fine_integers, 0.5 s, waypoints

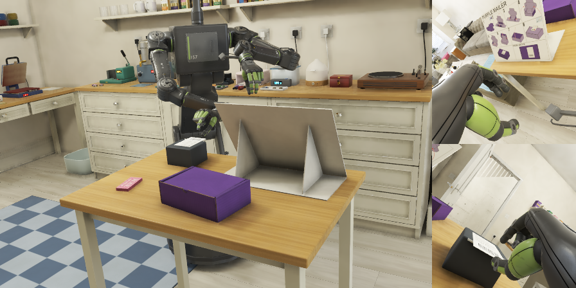R 585 -108 900, 56 -60 -57, 39 -43 82, 14, tips 15 26 124, 15 67 125, 6 43 74, -10 40 66, -21 39 60. L 522 138 1025, 22 0 -98, -98 0 -22, 47, tips 15 -16 124, 23 -78 125, 6 -78 126, -9 -40 66, -21 -39 60. Base. Camera 2192 -426 1335, -93 22 -29, 25 97 -8
58538,-10830,90018,20636,8040,4274,1399,1531,2623,12441,1541,6696,12546,623,4348,7450,-987,4013,6567,-2142,3918,5984,52192,13835,102471,-20990,21077,-2371,4684,1499,-1601,12434,2349,-7790,12526,614,-7779,12569,-950,-3985,6586,-2091,-3920,5959,0,0,0

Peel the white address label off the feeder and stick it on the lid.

60130,-12359,88115,20636,8055,4282,1392,1505,2589,12459,1501,6745,12465,616,4346,7484,-989,4014,6549,-2125,3861,5945,52202,13846,102433,-20992,21084,-2362,4713,1447,-1659,12430,2347,-7805,12527,617,-7809,12532,-955,-3977,6579,-2068,-3923,5970,7,-4,0
